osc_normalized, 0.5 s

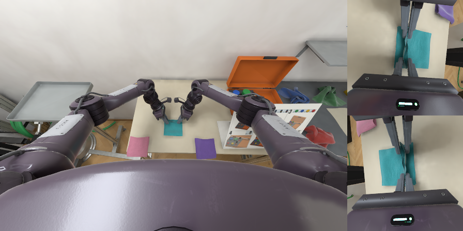R 476 -35 24, -31 41 -86, 94 -1 -34, 3. L 476 45 25, -31 -41 -86, -94 1 34, 13. Base. Head 0 60. Camera 124 0 728, 49 0 -87, 0 -100 0

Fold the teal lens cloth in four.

[0.000, 0.000, 0.000, 0.000, 0.000, 0.000, 0.91, -0.008, -0.001, 0.000, 0.000, 0.000, 0.000, 0.81, 0.000, 0.000, 0.000, 0.000, 0.000]
